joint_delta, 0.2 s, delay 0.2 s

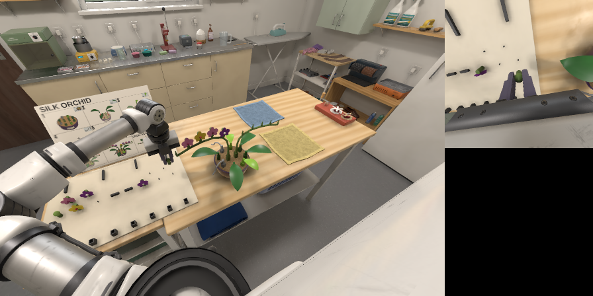R joints -51 98 89 110 84 88 -59, 711 -31 110, 1 0 -100, 0 -100 0, 16. Torso joints 662. Base. Camera 242 -36 605, 62 -31 -72, -45 -89 0

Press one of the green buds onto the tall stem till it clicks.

R492576378521381579460484 B500500500
